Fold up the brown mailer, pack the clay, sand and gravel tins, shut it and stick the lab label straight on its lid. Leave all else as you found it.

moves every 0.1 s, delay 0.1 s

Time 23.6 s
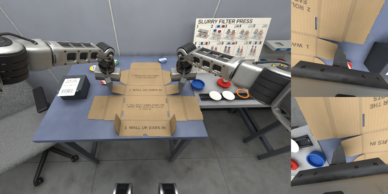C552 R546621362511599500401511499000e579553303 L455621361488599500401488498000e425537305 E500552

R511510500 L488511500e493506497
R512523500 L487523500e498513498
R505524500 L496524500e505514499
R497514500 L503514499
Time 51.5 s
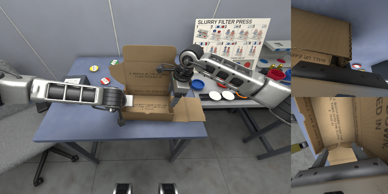C552 R530612337486599499499501600074e593562293 L475625340501585552400500503009e410551296 E500552

L500525500499500499509
L500525501
R500516496 L501523501501500499512
L501522502
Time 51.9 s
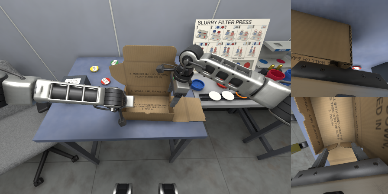C552 R530612338486599499499501600074e593562293 L475627340502587550400500503021e410551297 E500552

L499521502
L499515503
R500516496 L498510503
L499508503
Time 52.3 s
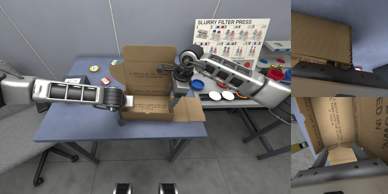C552 R529612337486599499499501600074e593562293 L476627339503587549400502504022e410551296 E500552

hold
hold
L499510502
R500515496
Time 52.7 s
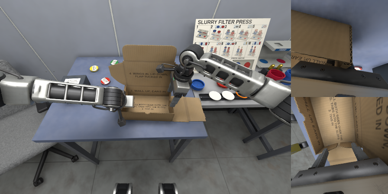C552 R529612337486599499499501600074e593562293 L476626339503587550400502504022e410551296 E500552

R501509497
R501502498
R501492498
R503483499498498500500
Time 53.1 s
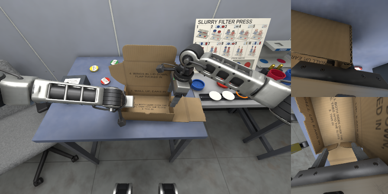C552 R530611336486599497498503600074e593561293 L476626339503587550400502504022e409551296 E500552

R514485500501486500500
R527494500503474500500
R534499499504469501500
R534499499505468501460
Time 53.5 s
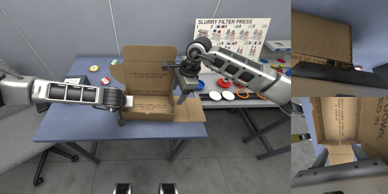C552 R538606336487599496473500596074e600557290 L476626339503587550400501504022e409551296 E500552

R534501498505467501460
R533504498505467500460
R533508498505467500460
R532512499505467500500
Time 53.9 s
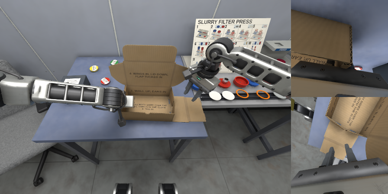C552 R552606335487599498431493572017e610554283 L476626339503586550400501504022e409551296 E500552

R530516499505467500500
R528519499505467500500
R528521499505468501500
R528521498505470501500
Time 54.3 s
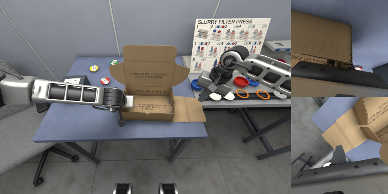C552 R565613334487599500405488530000e615553276 L476626339503587550400502504022e409551296 E500552

R528521498504478500500
R526520498502489500500
R515512500500496500500
R505504501
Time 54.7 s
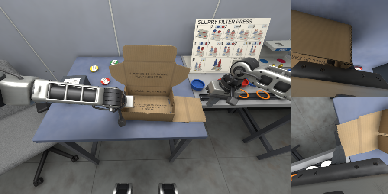C552 R575621333486599501401486504000e618552271 L476626339503587550400501504022e409551296 E500552

hold
hold
R498517501500500503500
R496532502501500507500
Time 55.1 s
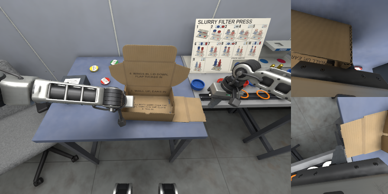C552 R576624333485599501401485503000e618554271 L476626339503587550400501504022e410551296 E500552

R495532501501500508500
R494522501500500506500
R492513501500500505500
R491504501500500505500
